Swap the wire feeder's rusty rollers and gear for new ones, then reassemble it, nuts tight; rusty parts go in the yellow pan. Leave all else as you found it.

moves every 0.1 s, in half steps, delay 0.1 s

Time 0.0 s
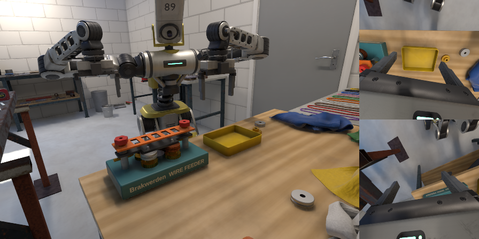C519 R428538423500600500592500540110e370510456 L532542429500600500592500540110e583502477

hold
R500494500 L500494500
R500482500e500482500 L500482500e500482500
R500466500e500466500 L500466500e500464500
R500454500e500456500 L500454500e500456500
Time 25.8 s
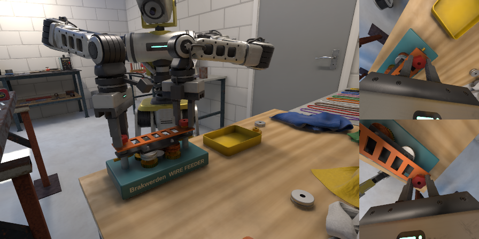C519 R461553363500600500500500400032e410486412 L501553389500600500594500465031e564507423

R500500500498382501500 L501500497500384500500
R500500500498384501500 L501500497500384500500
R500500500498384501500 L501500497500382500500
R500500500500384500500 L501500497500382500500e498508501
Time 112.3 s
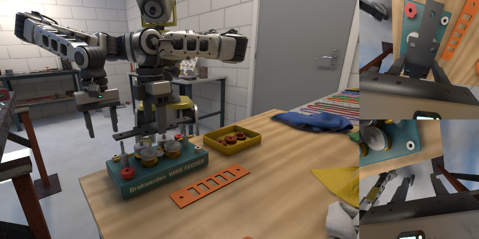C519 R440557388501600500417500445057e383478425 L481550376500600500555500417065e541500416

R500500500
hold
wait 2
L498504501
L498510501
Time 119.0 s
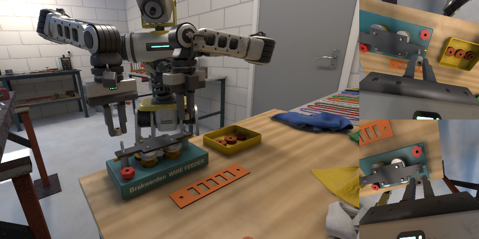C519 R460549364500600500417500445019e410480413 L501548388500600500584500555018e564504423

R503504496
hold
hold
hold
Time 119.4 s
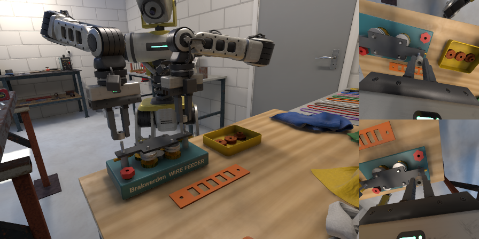C519 R461550363500600499417500445019e410481413 L501549389500600500584500555018e563504423

R499508498 L502506499
R501516497 L504512498
R502528499 L502516499
R500536500 L502518499
R500538500 L500528500
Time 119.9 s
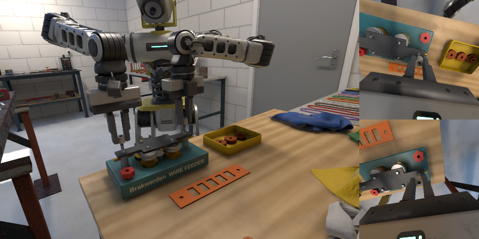C519 R461554363500600500417500445019e411484412 L501552389500600500584500555018e564506423

R500532500 L500536500
R500518500 L500534500
L500522500
L500512500
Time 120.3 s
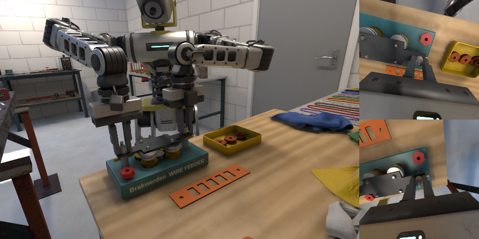C519 R461559363500600499417500445019e411486412 L501558389500600500584500555018e564509424

hold
hold
R500504500502500499514 L499504498500500500540
L499504498500500500540
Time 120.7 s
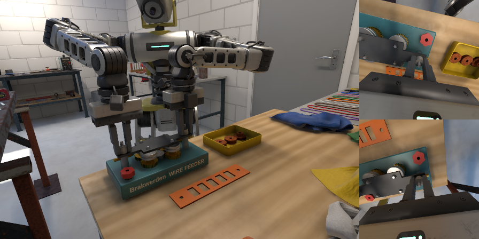C519 R461559363500600499417500445019e411486412 L501559389500600500584500555024e564509424

L500502500500500500531
hold
hold
hold
R499494498 L504492494502506499500
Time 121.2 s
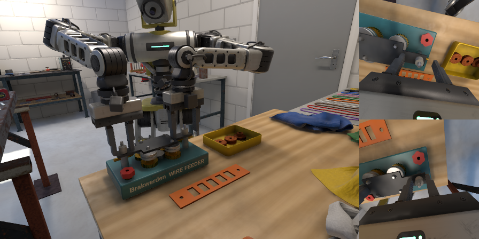C519 R461559363501600500417500445033e411486412 L501559389500600500584500555070e564510424

R499480498 L507476487502518499500
R497462499 L514472470500544500500
R496450500 L525486449500576500500
R481452498 L535500433500594500500
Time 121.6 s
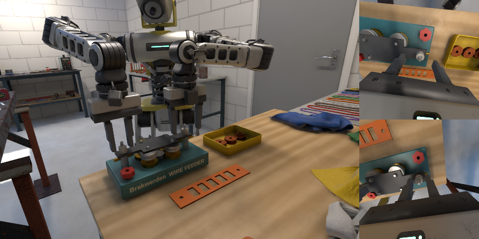C519 R461555363501600500417500445033e411484412 L503556385500600500592500540070e564507423

R456470493 L536508430500600500500e487486493
R432490490501500502500 L535512433500602500500e481486489
R415506487 L535514433500602500500e477490490
R408514487 L534520435498596501500e475498490
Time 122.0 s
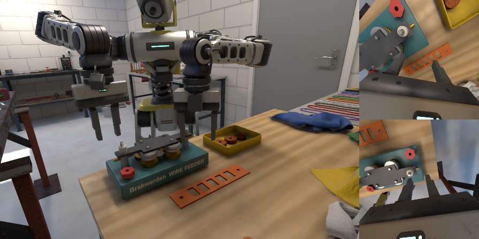C519 R452548362500600500417500445033e404481414 L510557371500600501595500469070e561504422

R413522488 L528530445498580501500e473504491
R430528491 L520544460499560498500
R461534493 L512558476499536498500
R487532497 L506566490498518501500
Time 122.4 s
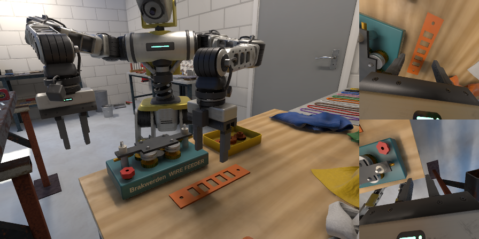C519 R434553359500600500417500445033e394483417 L516563359500600501561500421070e554505420

R500520500 L501566497
L500552500
L500528500
L500508500
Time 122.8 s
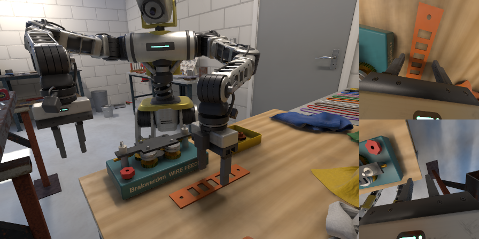C519 R432557359500600500417500445033e394486417 L517577358500600500555500416070e552512420

hold
hold
hold
L498510501
L498520501
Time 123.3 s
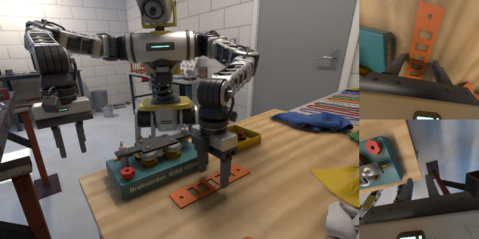C519 R432557359500600500417500445033e394485417 L517578358500600500555500416070e551512420

L498522501
L500516500
hold
hold
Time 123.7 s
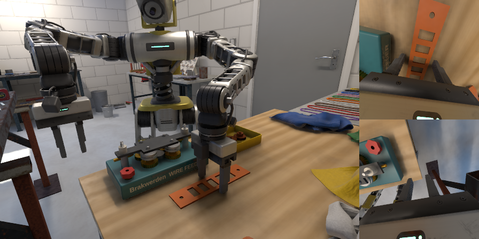C519 R432557359500600500417500445033e394485417 L517582358500600500555500417070e550514420

hold
L500500500500500500460
L500500500500500500460
L500500500500500500460
L500500500500500500490
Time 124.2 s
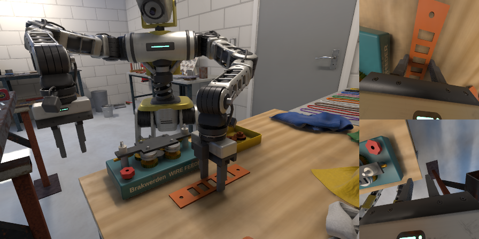C519 R433557359500600500417500445033e394485417 L517582358500600500555500417051e550514420

L500492500500500500490
L500478500500500500490
L499454498
L500434500
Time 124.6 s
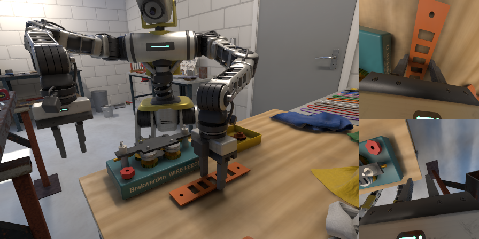C519 R433557359500600500417500445033e394485417 L517577358500600500555500417052e552512420

L500420500e512458492
L500418500e510454493
L495422503
L488430506
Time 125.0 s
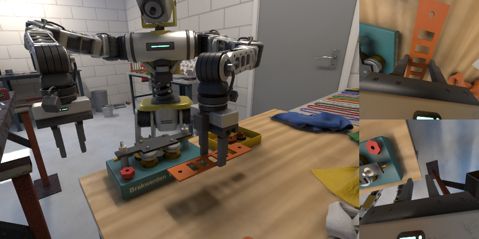C519 R432557359500600500417500445033e394485417 L517563358500600500555500417052e554506419

L468442516
L437460530
L414474542
L403482548
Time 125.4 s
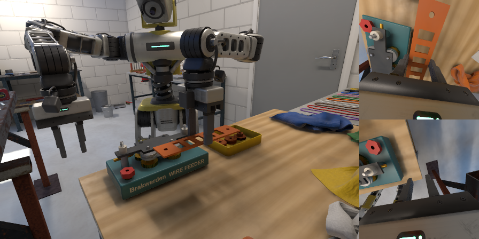C519 R433557359500600500417500445033e394485417 L507552363500600500555500417052e553501419

L401484548e456490489
L400484551
L418490542
L450502526
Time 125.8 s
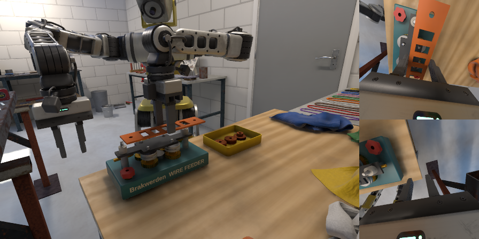C519 R432557359500600500417500445033e394485417 L484548374500600500555500417052e542499417

R500500500 L476508510
hold
L498500501
hold
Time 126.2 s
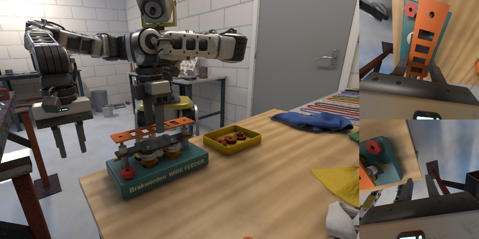C519 R432557359500600500417500445033e394485417 L481550376500600500555500417052e540500416

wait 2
L500504500
L500512500
L500516500502500499500
L500514500
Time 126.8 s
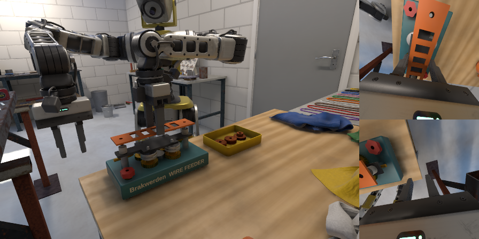C519 R432557359500600500417500445033e394485417 L481552376500600500555500417052e540501416

L500508500
hold
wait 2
L500502500
L500508500
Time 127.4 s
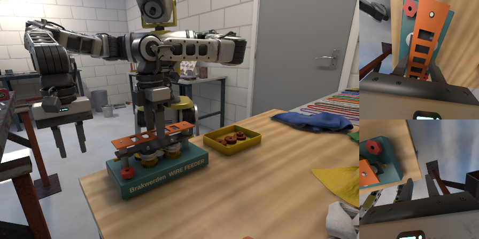C519 R432557359500600500417500445033e394485417 L481553376500600501555500417052e540502417

L500510500
L500508500
L501504502
L501502502
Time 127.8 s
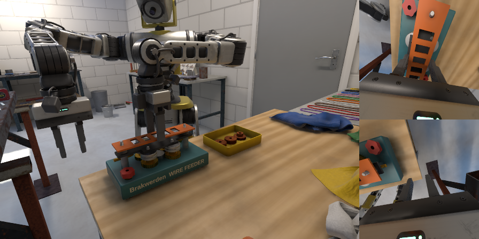C519 R432557359500600500417500445033e394485417 L481555375500600501555500417052e540503417

hold
hold
R500500500500500500515 L500504500500500500510
L500504500500500500508
hold
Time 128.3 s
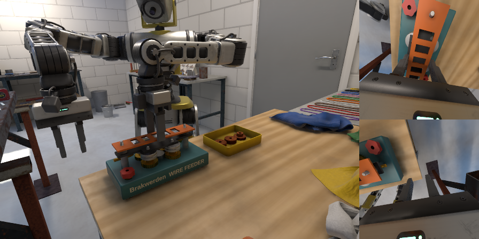C519 R432557359500600500417500445033e394485417 L481556376500600500555500417060e540503417

hold
R506496499 L501488502500498500500
R518492495 L502470504500494500500
R538482492 L510466515500474500500
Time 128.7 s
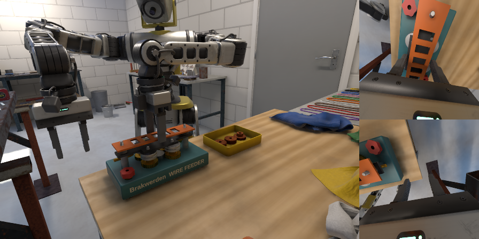C519 R433557359500600500417500445048e394485417 L481555376500600500556500417060e540503417

R563472488 L521476532500440500500e535490502
R584466484500498500500 L530486545500416500500
R592464482 L533492551500406500500
R594478481500498500500 L533496551502402499500
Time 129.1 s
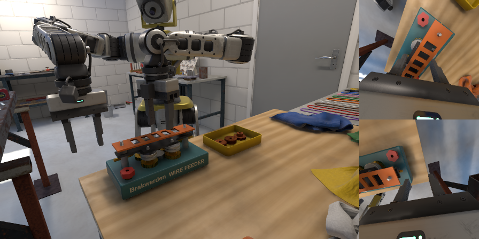C519 R445552356500600500417500444048e404484414 L485550382500600500583500444060e547501417

R589502481 L533498551502402499500
R570528484 L531506552500404500500e547512517
R538548492 L530514550500406500500e545512517
R513556495 L525526541503418501500e538516517
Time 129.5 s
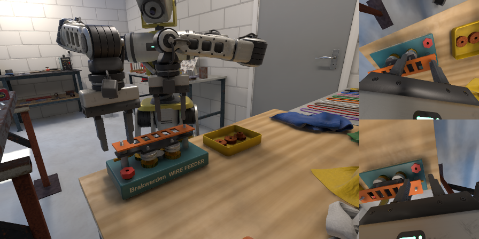C519 R465552352500600501417500444048e425489411 L493550394500600499597500522060e560505421

R502554499 L517540529503442501500e525524514
R500538500 L511548517500468500500
R500518500 L505552506500488500500
L501540502
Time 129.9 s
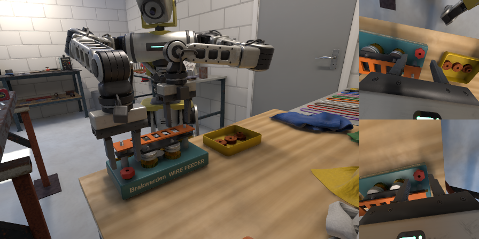C519 R466562352500600501417500444048e426494411 L496559400500600500583500556060e564510424

L500518500
hold
hold
hold
hold
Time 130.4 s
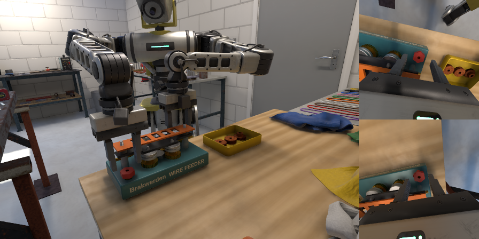C519 R466562352500600500417500444048e426494411 L496562400500600500583500556060e564512424

R500516500500498500500 L497516499499500498488
R500532500 L497532499
R500538500 L497538499
R500530500 L502530499
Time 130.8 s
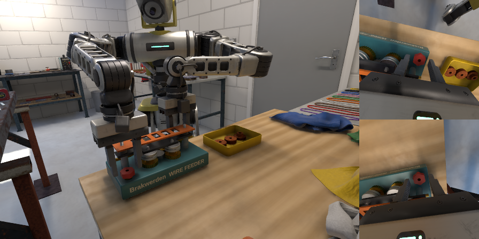C519 R466567352500600500418500443048e427496411 L496567400500600500583500556048e564513425

R500518500 L500518500
R499506498
L500500500
hold
R500500500498500501460 L500500500500500500460
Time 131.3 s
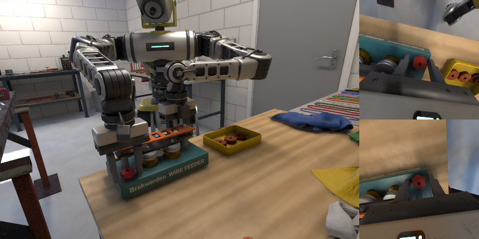C519 R466570352500600500418500443048e428499411 L496570400500600500583500556048e564515425

R498500501498500501460 L500500500500500500460
R498500501500500500460 L500500500500500500464
R500500500502500499490
R502496499500500500490 L500496500
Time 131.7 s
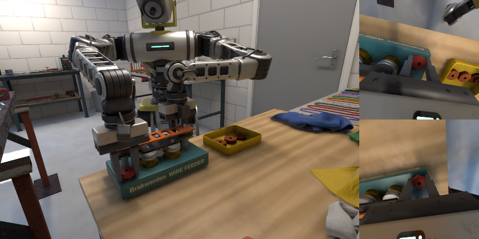C519 R466570352500600500418500443032e428498411 L496570400500600500583500556032e564515425

R500482500500500500490 L500486500
R500462500 L500470500
R500440500 L500450500
R501426502e490450503 L500434500
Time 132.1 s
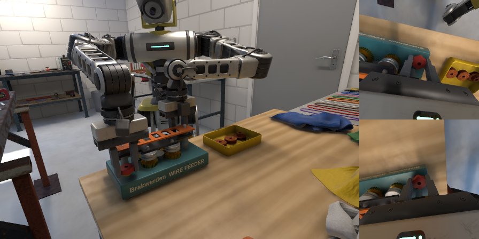C519 R466565352500600500418500443032e426494411 L496566400500600500583500556032e564513424

R500422500500494500500 L500428500
R499430503500484500500 L500428500500496500500
R496450506500460500500 L504440494500484500500
R496470509500434500500 L506456486500468500500
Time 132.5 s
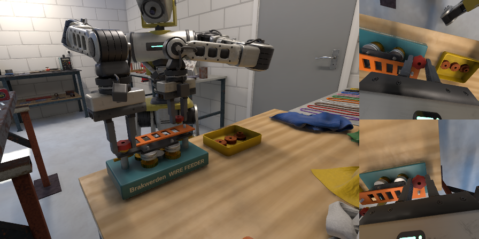C519 R466550352500600500421500438032e425486411 L496552400500600500582500557032e564507423

R497488511500414500500 L510476475502446499500e498484496
R494498514500400500500 L512494467500426500500e499490498
R494502514500394500500 L515504463500414500500
R494500514500394500500 L517510462500414500500
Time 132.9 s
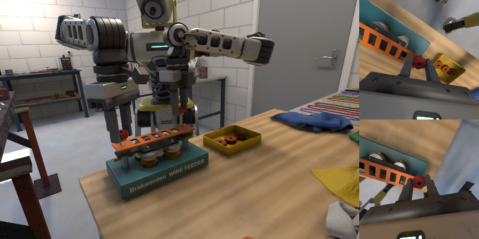C519 R465546355500600499471500404032e420484411 L498546395500600500554500584032e563504422

R494504514503394501500 L513516473500438500500
R494502514501394502500 L506518486498468501500
R495502516500394500500 L502512495497488499500
R494502514500392500500
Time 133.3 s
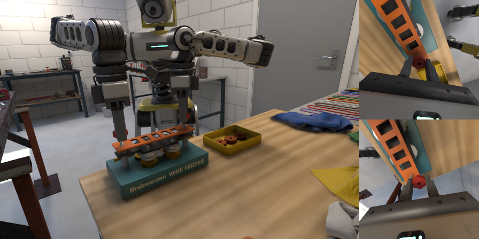C519 R463547358500600500549500413032e416485412 L501549389500600500511500599032e563506423

R494502514500392500500 L498500501500500500500
R494502514500394500500
R494500514500394500500e485500501
R494502514501398502500e489500501
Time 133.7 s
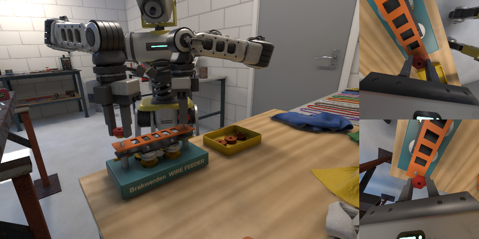C519 R462547361500600500597500475032e411486412 L501549389500600500509500600032e563506423

R497508511501424502500e492502502
R498516505500456500500e496506500
R498512501500480500500
hold
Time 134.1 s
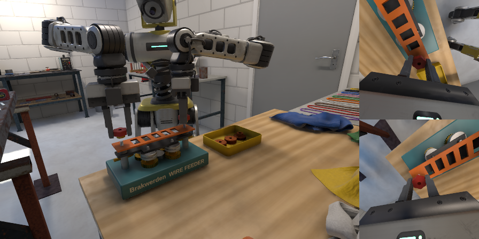C519 R461549363500600500595500532032e409487412 L501549389500600500509500600032e563506423

hold
hold
hold
R500506500 L500506500
R500512500499500498500 L503512501
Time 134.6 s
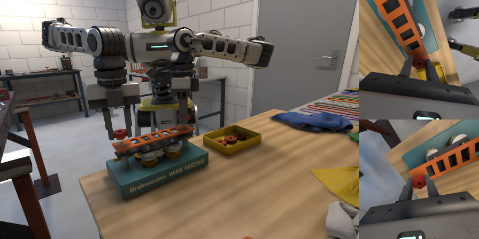C519 R461549363500600500594500533032e409486412 L501549389500600500509500600032e563506423

R500516500 L503516501502500499500
R500516500500508500500 L500516500502508499500
R500510500500544500500 L497512499500544500500
R500504500500586500500 L500506500500584500500e502490499
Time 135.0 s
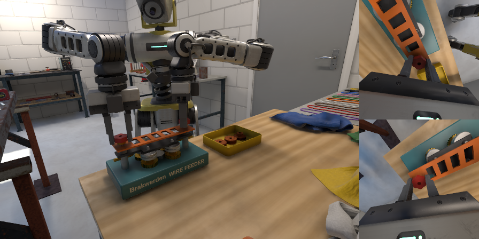C519 R461553363500600500598500520032e409488412 L501553389500600501523499597032e563507423

R500502500498608501500 L500502500498608501500
R500502500498612501500 L500502500500614500500
R500502500500614500500 L500502500500614500500
R500502500500616500500 L500502500500614500500
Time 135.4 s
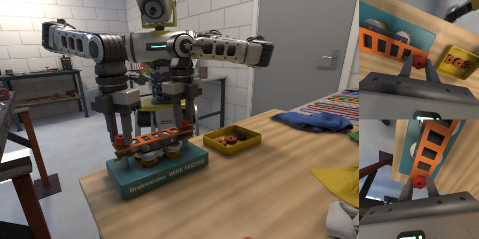C519 R461553363500600500581500441032e409487412 L501553389501600500587499549032e563506423

R500502500500616500500e504488500 L500502500500616500500e504490500
R498502501500614500500 L500502500501616502500
R498502501500614500500 L500502500500616500500
R498502501500616500500 L500502500500616500500
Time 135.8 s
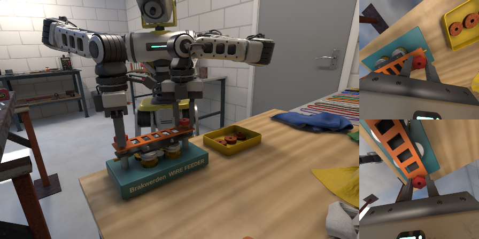C519 R461553363500600500519500402032e410485412 L501553389501600499597499476032e564504423

R498502501500616500500 L500502500500614500500e505492502
R498502501500616500500 L500502500500614500500
R498502501500616500500 L500502500502616499500
R499502503500616500500 L500502500500616500500
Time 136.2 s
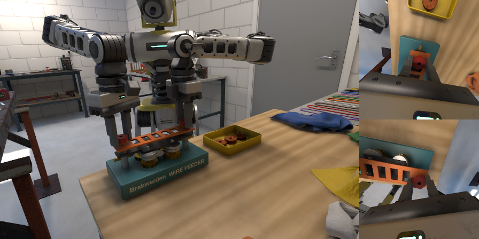C519 R461553363500600500429500429032e411484412 L501553389500600499534499406032e564503423

R499502503500614500500e504486503 L500502500500616500500
R499502503500614500500 L500502500502616499500e499490498
R499502503500616500500 L500502500502614499500
R499502503500616500500 L500502500500614500500
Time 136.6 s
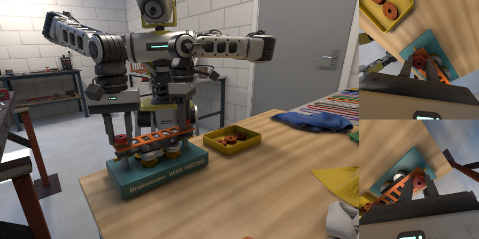C519 R461553363500600500400500497032e412481413 L501553389499600499460499408032e565502423

R499502503500614500500 L500502500502616499500
R501502502499614498500 L500502500502616499500
R501502502499616498500 L500502500500616500500e496492497
R501502502499614498500 L500502500500614500500
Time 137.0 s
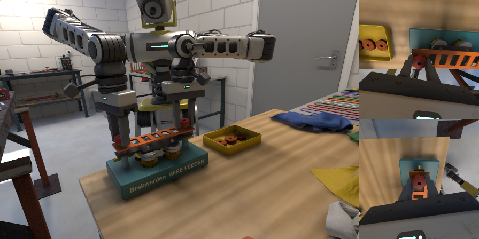C519 R461553363500600500433500574032e413479413 L501553389499600500404499470032e565501423

R501502502499608498500e508480503 L500502500500608500500
R501502502499600498500 L500502500500598500500
R501502502499574498500 L500502500500574500500
R501502502500546500500 L500502500499548498500
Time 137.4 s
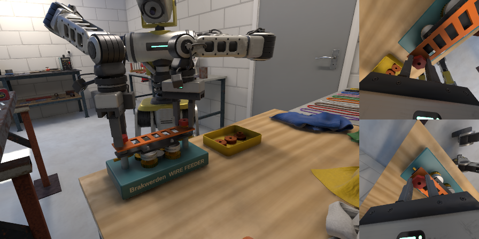C519 R461553363500600500504500600032e414476414 L501553389499600501411499545032e565500423

R501502502500522500500 L500502500500524500500
hold
hold
R500502500500500500512 L500502500500498500512
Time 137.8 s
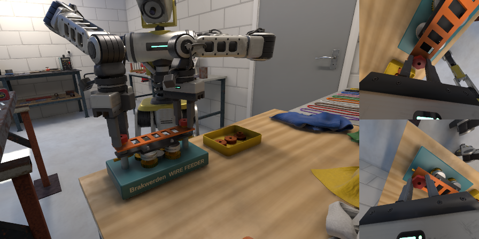C519 R461553363500600500518500598032e415475414 L501553389499600501419499558032e564500423

hold
hold
R502500499
R502500499500494500500 L500500500500496500500
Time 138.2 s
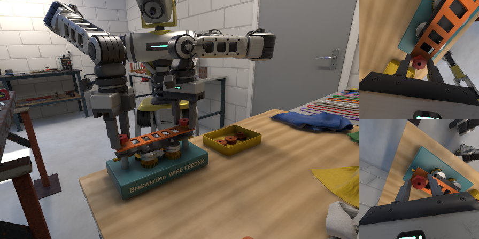C519 R461553363500600500519500598044e415475414 L501553389500600501418499558044e565500423

R500500500500474500500 L500500500500476500500
R500500500500450500500 L500500500500450500500
R500500500500420500500 L500500500499420498500e500498500
R500500500500396500500 L500500500499396498500
